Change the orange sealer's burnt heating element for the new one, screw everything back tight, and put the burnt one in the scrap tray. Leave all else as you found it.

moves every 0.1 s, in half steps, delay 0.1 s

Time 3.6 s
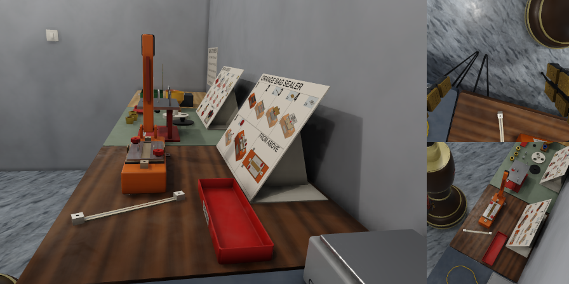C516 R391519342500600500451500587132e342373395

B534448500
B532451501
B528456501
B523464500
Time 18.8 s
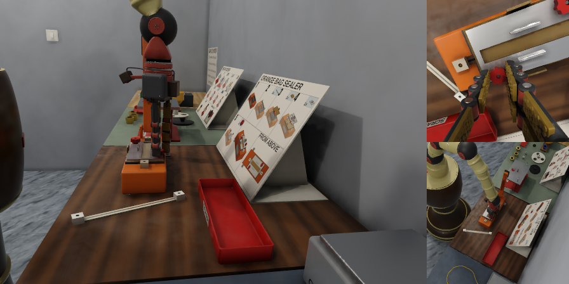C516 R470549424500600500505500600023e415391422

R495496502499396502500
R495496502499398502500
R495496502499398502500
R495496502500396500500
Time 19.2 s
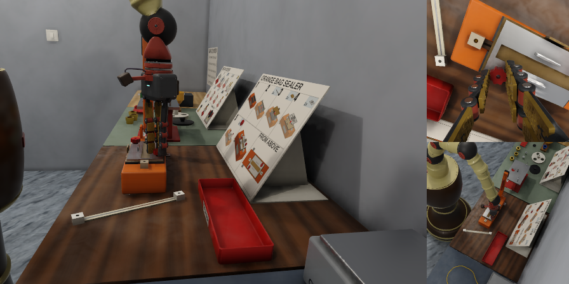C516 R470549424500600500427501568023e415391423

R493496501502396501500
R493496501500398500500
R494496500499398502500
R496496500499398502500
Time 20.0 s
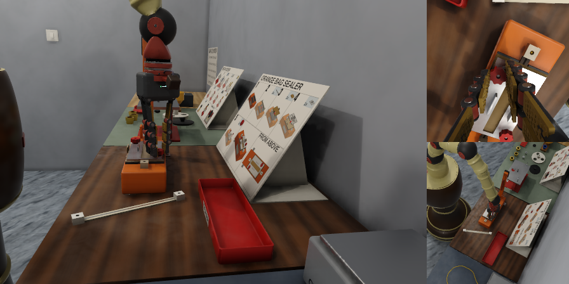C516 R470549424501600500431500428023e414391422

R496496500500404500500
R496496500500440500500
R496496499500478500500
hold
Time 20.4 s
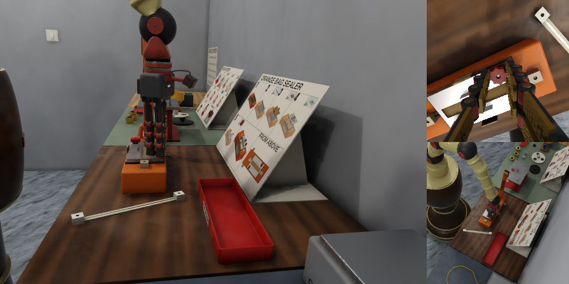C516 R470549424500600500479500402023e414391422

hold
R496496500500502500515
R496496500500502500508
hold
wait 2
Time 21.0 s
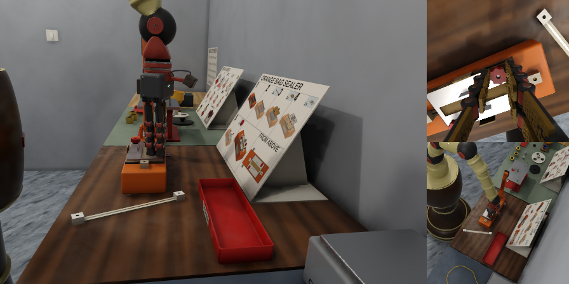C516 R470549424500600500480500402025e414391422

hold
R500496500500508500500
R500498500500544500500
R500498500500582500500
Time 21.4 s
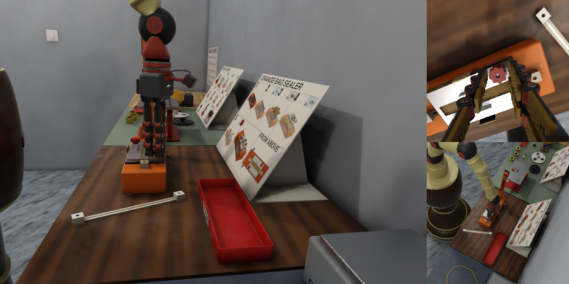C516 R470549424500600500473500404032e415391422

R497496501500598500500
R497496501500602500500
R497496501498602499500
R498496499498602499500
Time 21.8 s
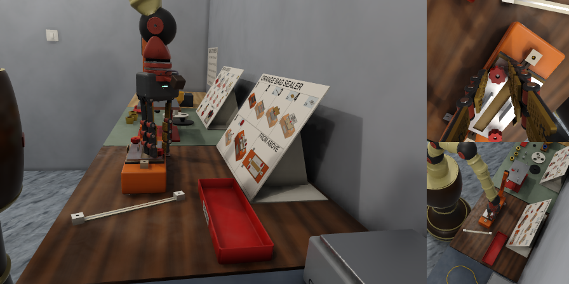C516 R470549424500600500421500439032e415391422

R497496501500604500500
R497496501500604500500
R498496499500602500500
R498496499500602500500
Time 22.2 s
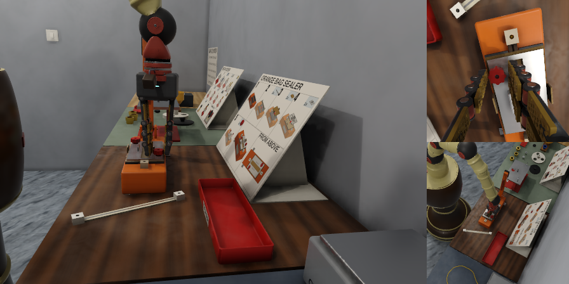C516 R470549424500600500401500511032e414391422

R497498501500602500500
R497498501500602500500
R497496501500604500500
R497496501500604500500
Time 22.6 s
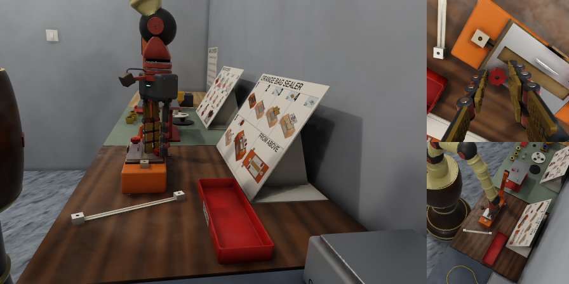C516 R470549424500600500436500577032e415391422

R497496501500602500500
R498496499500602500500
R498496499498602499500
R497496501498602499500
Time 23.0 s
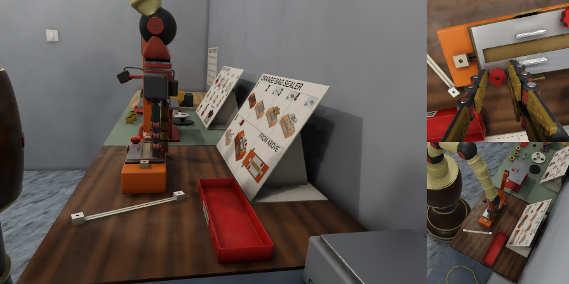C516 R470549424500600500518500598032e414391422

R497496501500604500500
R497496501500604500500
R497498501500602500500
R497498501500602500500
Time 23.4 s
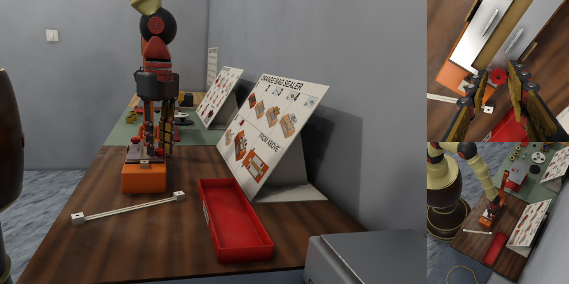C516 R470549424500600500582500557032e415391423

R497496501500602500500
R497496501498602499500
R498496499498602499500
R497496501501604498500
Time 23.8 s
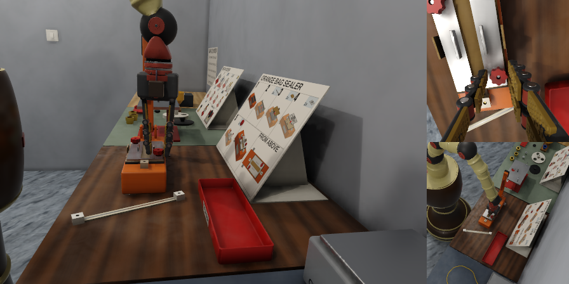C516 R470549424500600500600500494032e415391423

R497496501501604498500
R497496501500602500500
R498496499500602500500
R498498499498596499500
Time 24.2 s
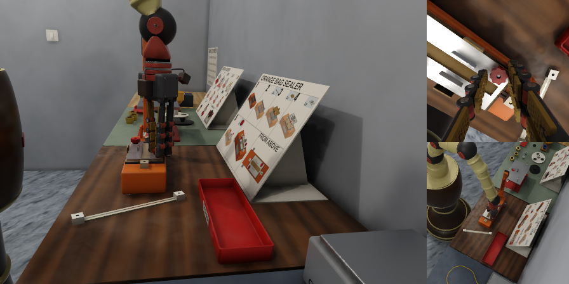C516 R470549424500600500559500420032e414391422

R497498501498560499500
hold
R497496501500502500500
R497496501500500500486
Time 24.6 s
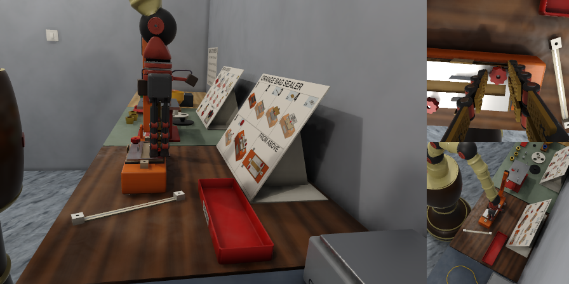C516 R470549424500600500527500404032e414391423

hold
hold
hold
hold
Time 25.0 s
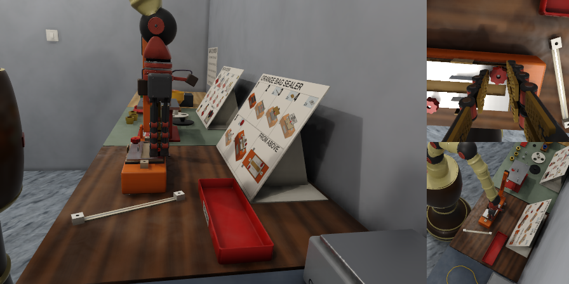C516 R470549424500600500527500404025e414391423

hold
R497496501500492500500
R497496501500456500500
R497496501500418500500
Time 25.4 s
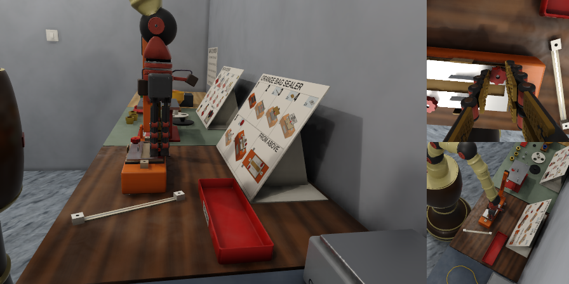C516 R470549424500600500540500408023e414391423

R497496501502402501500
R497496501502398501500
R497496501500396500500
R497496503500396500500
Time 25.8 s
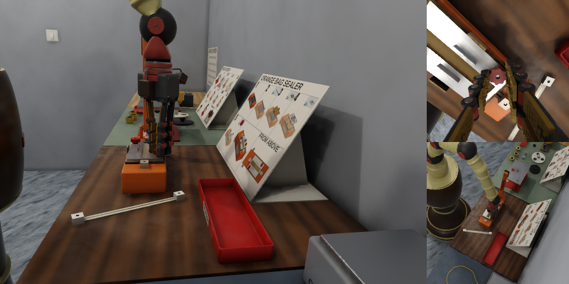C516 R470549424500600500588500452023e414391423

R497496503502398501500
R495496502502398501500
R495496502500398500500
R495496502500398500500
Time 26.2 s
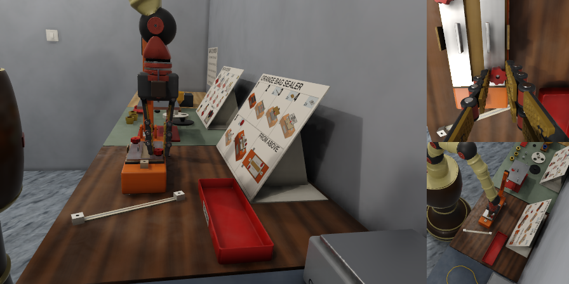C516 R470549424501600500593499536023e414391423

R495496502501396503500
R495496502501396503500
R495496502499398502500
R495496502500398500500
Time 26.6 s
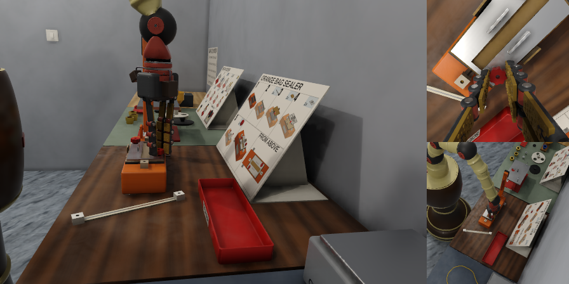C516 R470549424500600500542500591023e414391423

R495496502500398500500
R496496500500398500500
R496496500499398502500
R496496500499396502500
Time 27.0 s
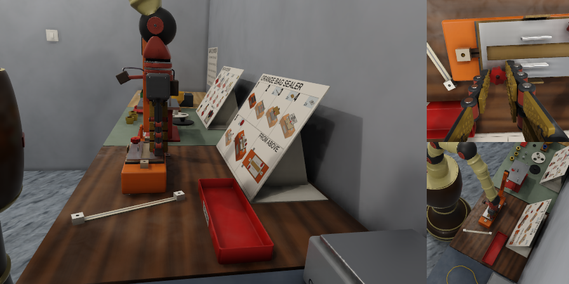C516 R470549424501600500476500597023e414391422

R496496500500396500500
R496496500500398500500
R496496500500398500500
R496496500500398500500
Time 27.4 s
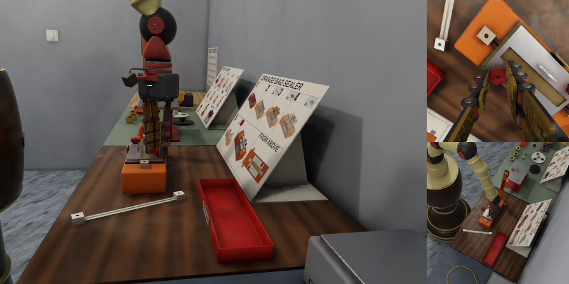C516 R470549424500600500415500552023e414391422

R496496500500398500500
R496496500500398500500
R496496500500396500500
R496496500500396500500
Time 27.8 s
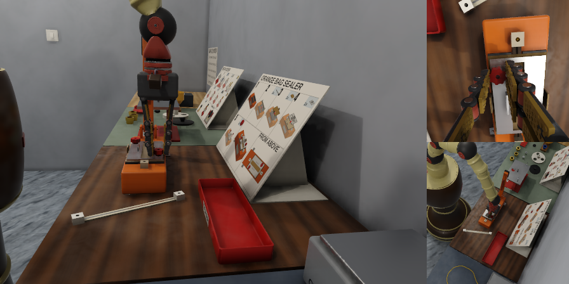C516 R470549424500600500402500478023e414391422

R496496500500398500500
R496496500500398500500
R496496500500398500500
R497496501500404500500
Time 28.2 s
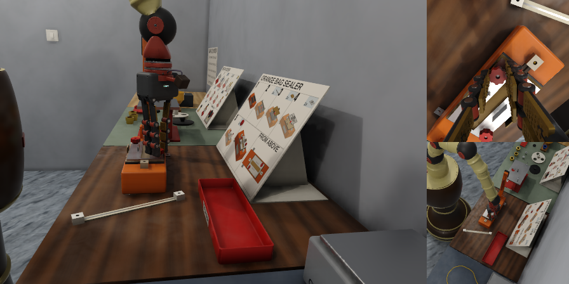C516 R470549424500600500446500416023e414391422

R497496501500440500500
R497496501500478500500
hold
hold
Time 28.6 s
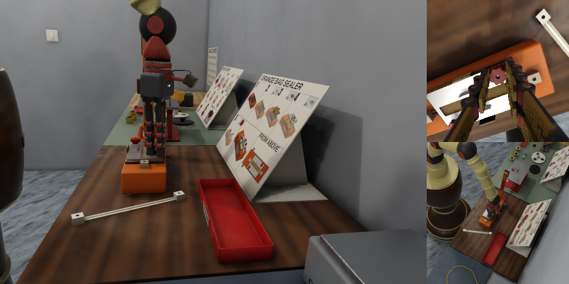C516 R470549424500600500479500402023e414391422

R497496501500502500515
R497496501500500500508
R497496501500500500500
hold
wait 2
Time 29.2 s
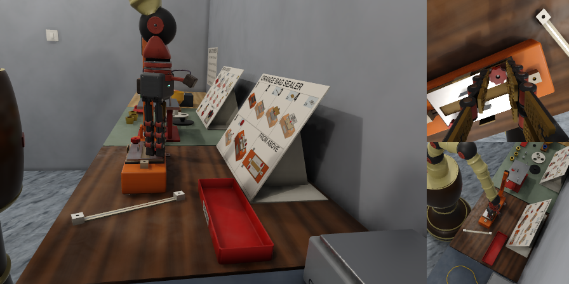C516 R470549424500600500479500402029e414391422

R497496501500508500500
R497496501500542500500
R498496499500580500500
R498496499500600500500
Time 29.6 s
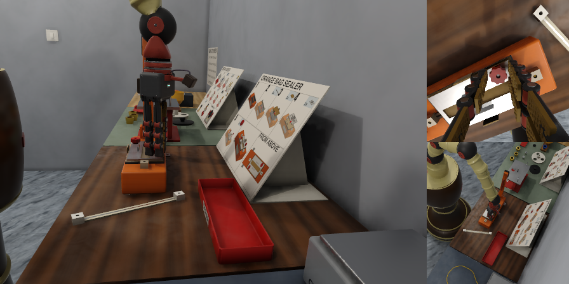C516 R470549424500600500459500409032e414391422

R497498501500604500500
R497498501498602499500
R497496501498602499500
R497496501500602500500
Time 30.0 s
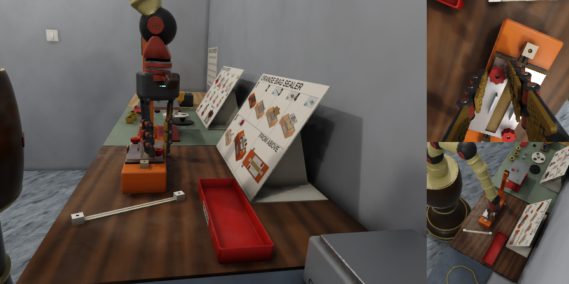C516 R470549424500600500407500464032e414391423

R497496501500602500500
R498496499500604500500
R498496499500604500500
R497498501500602500500
